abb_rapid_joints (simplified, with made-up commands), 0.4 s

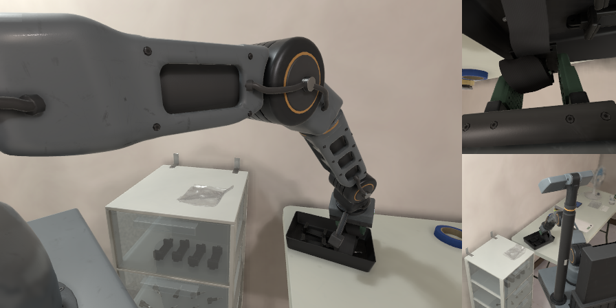R joints 6 78 55 25 17 137, 746 -48 76, 54 7 -84, -24 97 -8, 43. Torso joints 482. Camera 124 -217 429, 67 69 -28, 72 -69 2
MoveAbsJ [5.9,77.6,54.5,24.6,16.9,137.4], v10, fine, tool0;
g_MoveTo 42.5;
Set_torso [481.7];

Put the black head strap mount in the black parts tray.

MoveAbsJ [5.5,86.0,44.1,21.8,18.3,140.6], v150, fine, tool0;
g_MoveTo 32.9;
